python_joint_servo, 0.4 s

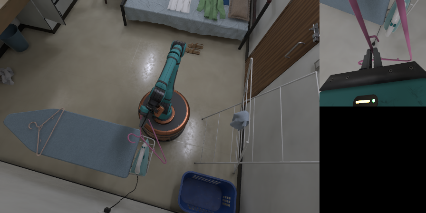R joints 4 -36 115 -16 46 -22, 456 -72 1174, 80 -25 -55, -11 83 -54, 6. Camera 750 101 2223, -39 -8 -92, -25 97 2
arm.servo_j([0.072, -0.626, 2.007, -0.275, 0.801, -0.384])
arm.gripper.move(0.006)

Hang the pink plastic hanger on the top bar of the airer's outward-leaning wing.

arm.servo_j([-0.297, -0.655, 2.026, -0.619, 0.836, -0.092])
arm.gripper.move(0.000)
